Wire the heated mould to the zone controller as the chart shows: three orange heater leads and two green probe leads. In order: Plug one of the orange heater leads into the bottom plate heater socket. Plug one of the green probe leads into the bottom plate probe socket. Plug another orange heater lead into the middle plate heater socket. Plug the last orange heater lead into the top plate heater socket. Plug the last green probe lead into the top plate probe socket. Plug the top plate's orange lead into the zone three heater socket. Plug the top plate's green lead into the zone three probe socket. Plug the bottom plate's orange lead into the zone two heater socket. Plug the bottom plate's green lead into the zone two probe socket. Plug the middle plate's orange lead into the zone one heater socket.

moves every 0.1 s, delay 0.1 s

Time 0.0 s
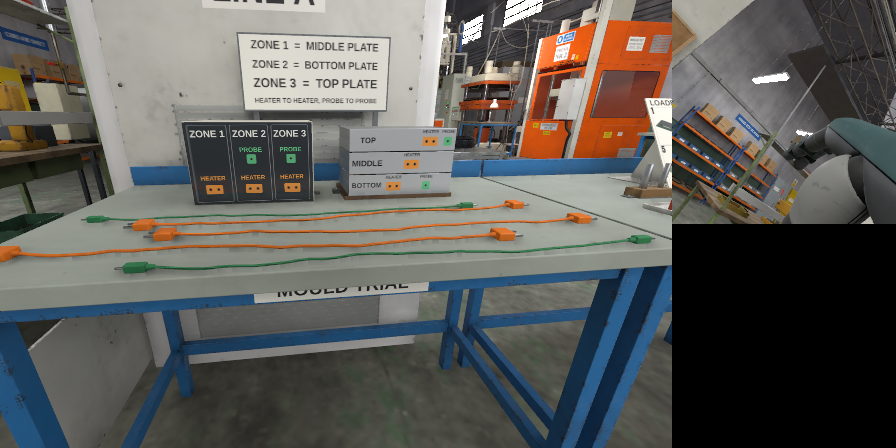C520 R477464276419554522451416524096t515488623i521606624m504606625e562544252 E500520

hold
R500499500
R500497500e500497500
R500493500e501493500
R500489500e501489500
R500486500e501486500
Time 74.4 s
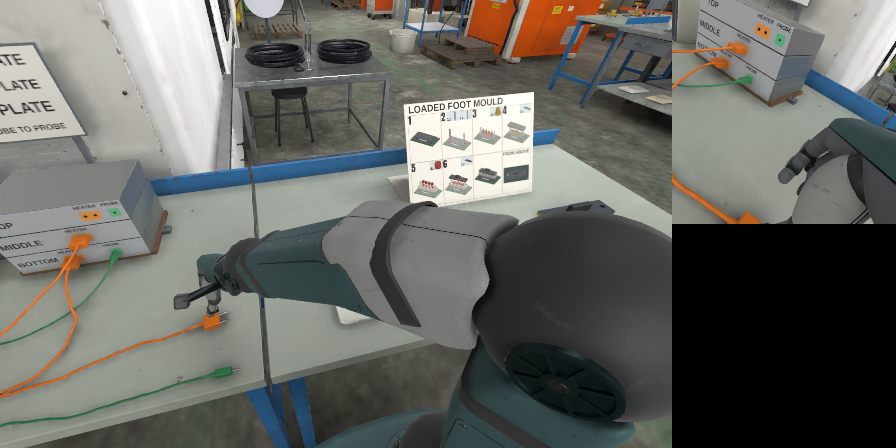C542 R441627335464593487455496589027t515517624i515576625m506543574e535534272 E485542

R510503498496505501500
hold
hold
hold
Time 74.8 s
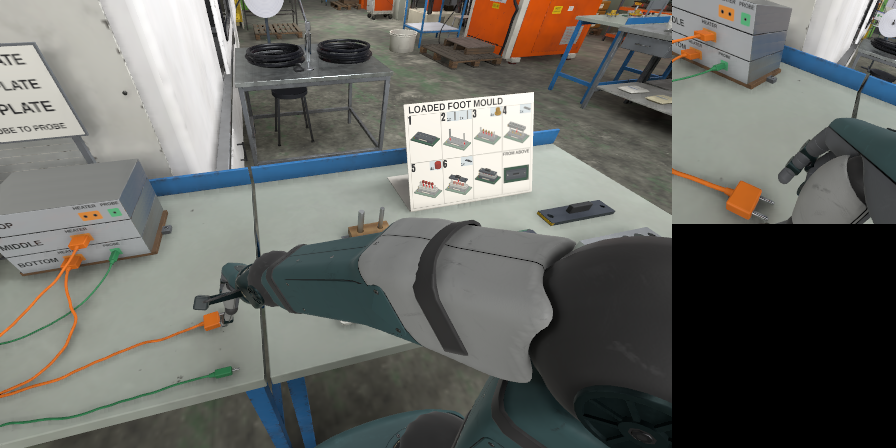C542 R448629332459590483466502594027t515517624i515576625m506543574e540534268 E485542

hold
R493506502500500501500
R486513503500500502500
R482519503499500502500
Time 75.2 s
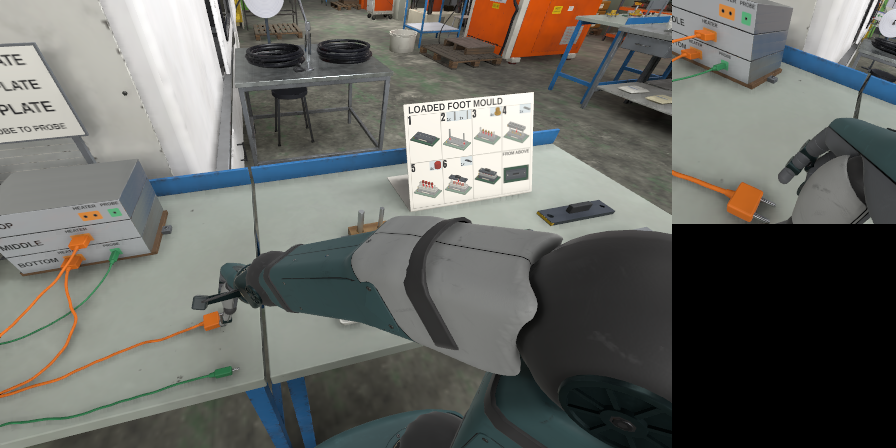C542 R446630333458589483466502594027t515517624i515576625m506543574e538534269 E485542

R483520502499499502500
R487518500
R490514499500499501500
R493511498
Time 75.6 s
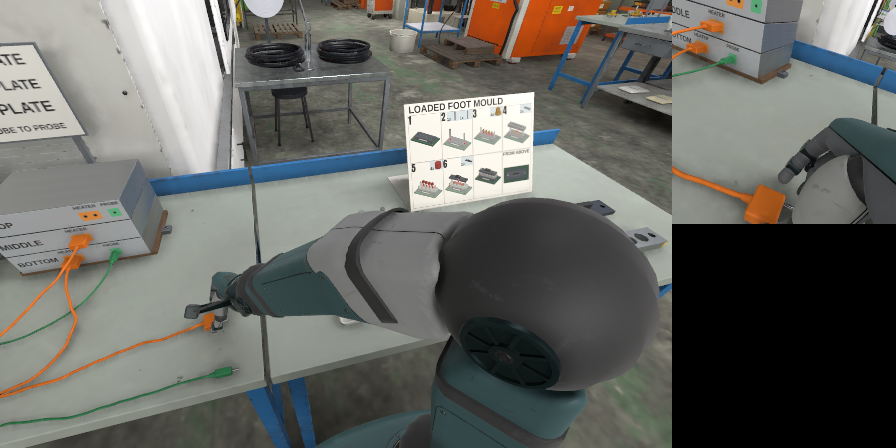C542 R440638333457588482465502594027t515517624i515576625m506543574e530535276 E485542

R495509498500499500500
hold
hold
hold
Rt501505500i500496500
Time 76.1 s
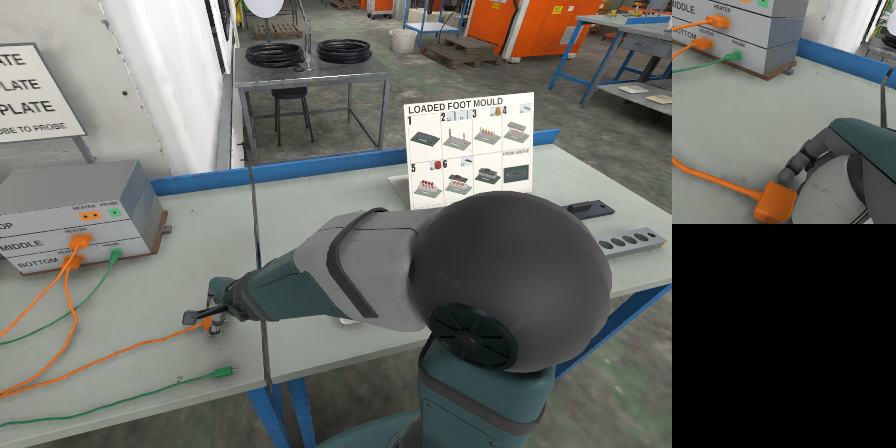C542 R438640333457588482464502593027t515517624i515576625m506543574e526535278 E485542

hold
Rt500504500i500495500
Rt500504500i500496500
Ri500496500
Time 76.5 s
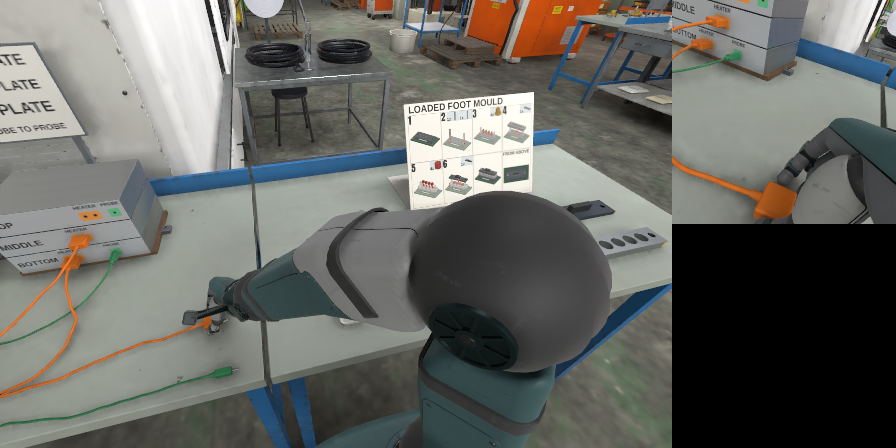C542 R438640333457588482464502593021t515522624i515573625m506543574e526535278 E485542

Rt500504500i500496500
Rt500504500i500495500
Rt500504500
Rt500501500i500498500
Rt500504499i500495499m500500498
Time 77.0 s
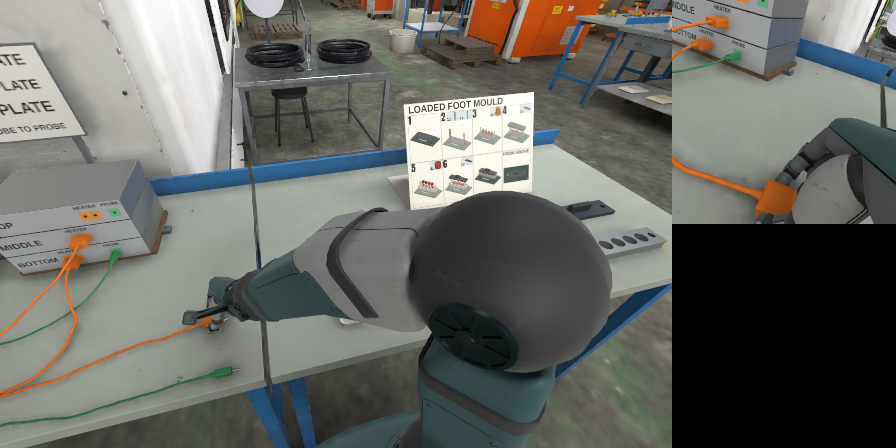C542 R438640333457588482464502593015t515526624i516570626m506543573e526535278 E485542

Rt500506498i500493498m500500497
Rt500507498i500492498m500500497
Rm500500497
Rm500500497
Rm500500497
R500501500500499499500m500500497
R498501501502494494500
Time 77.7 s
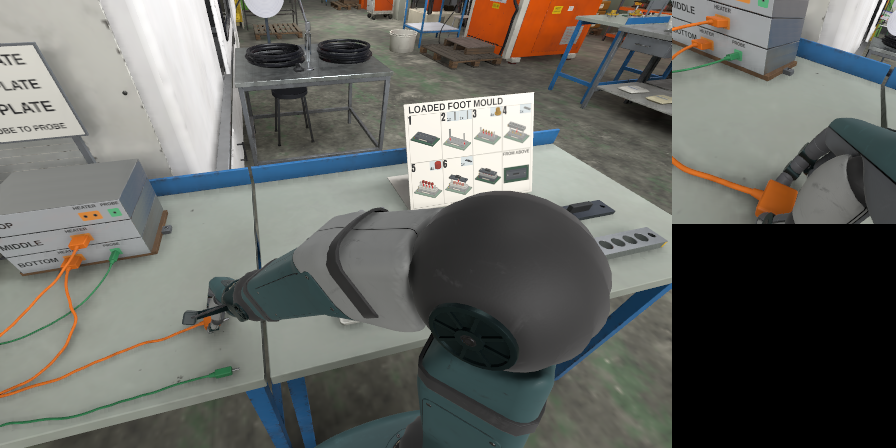C542 R438640333457588482464502593015t515526624i515569625m506543568e526535278 E485542

R496500502505489489500m500500497
R495500503507484486500
R494500503508481485500
R494500502510477485500t500506499i501495499m500501499
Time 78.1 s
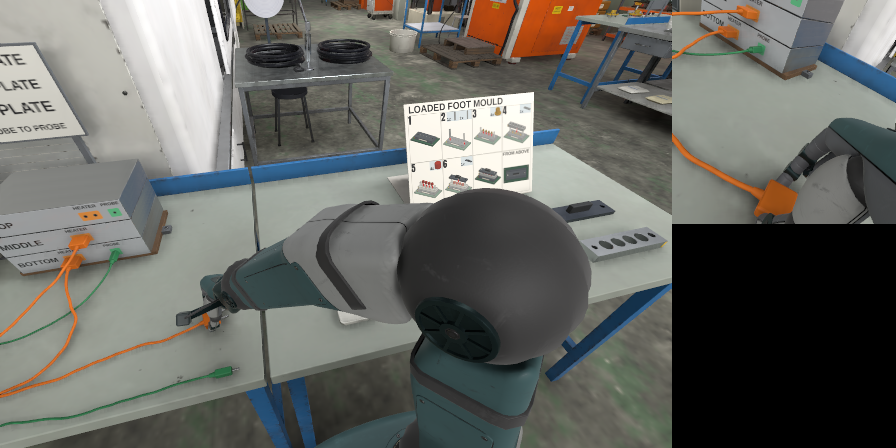C542 R437640334474595483449501586015t515526624i515568625m506543565e524536279 E485542

R494500502512474485500m500501500
R494500502514472486500
R494500501516470487500i501496500m500500501
R495501500518469488500t500506499m500500501
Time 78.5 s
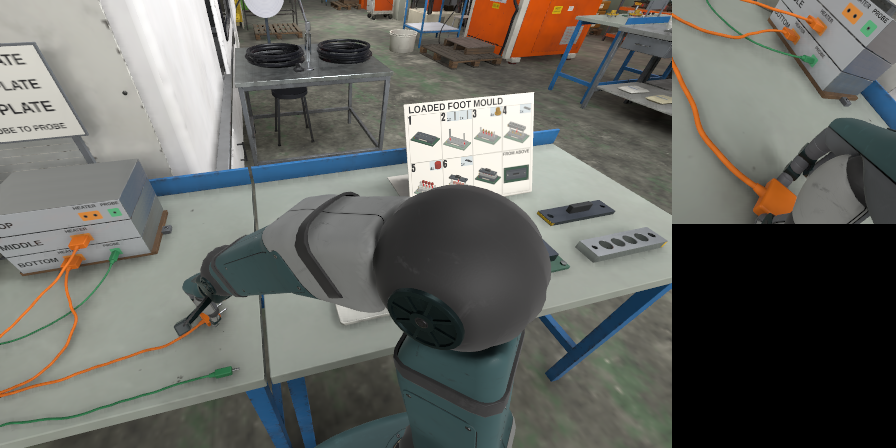C542 R436640336498600496421501562016t515525624i515568625m506544565e521537281 E485542

R495501500519469490500m500500501
R496502500520470492500t500507499i500495499
R497503500521472494500t500508499i500494499
R498503500521474496500i501494499m500500499
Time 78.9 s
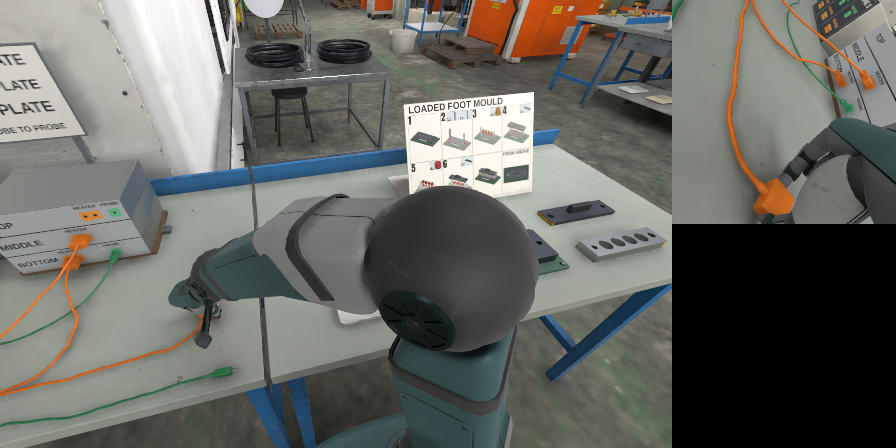C542 R434640337507596526403501523016t515526624i515568625m506544566e520537282 E485542

R499503500521477498500
R499503501521480499500
R499504501520483501500
R499504501519486502500
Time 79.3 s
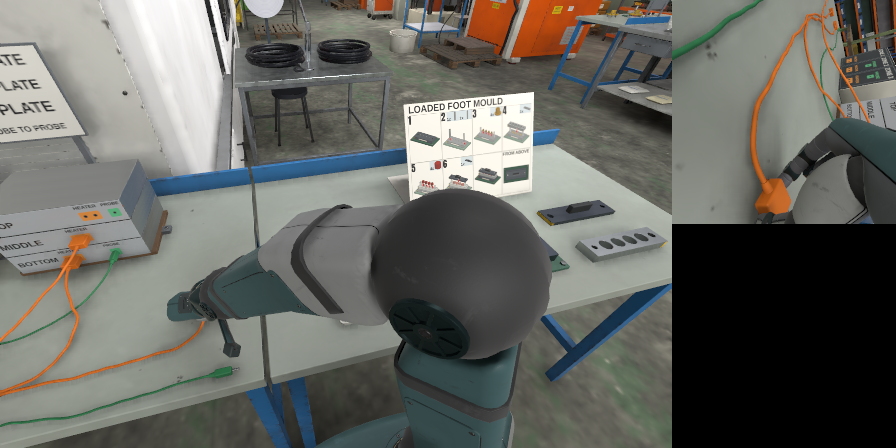C542 R433640338497584554400502492015t515526625i515569625m506544565e520536281 E485542

R500504501517488502500
R500503501516490503500
R500503501514492503500
R500502501509496502500
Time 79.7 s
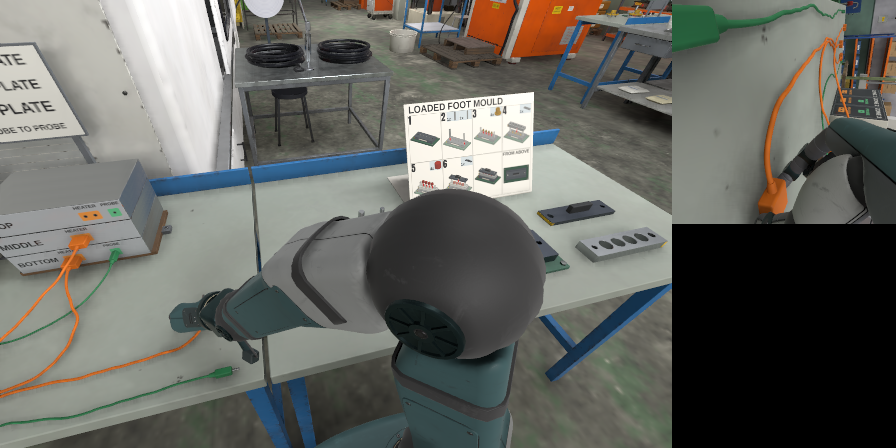C542 R433641339484568571403502476015t515526625i515569625m506544565e520537281 E485542

hold
hold
Rt500505499i501496499
R501500501500500500500t500506499i501495499m500500501
Rt500510498i501491498
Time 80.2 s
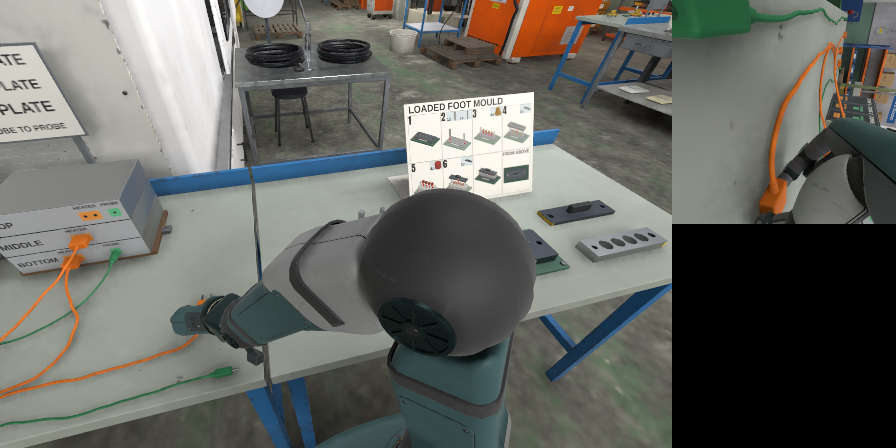C542 R433641339481564574403502474015t515526625i515569625m506544565e519537281 E485542

R499498501t500511497i501488497m500500499
R495487501t500511497
R491474502t500511497m500501498
R487463503500499500500i502488497
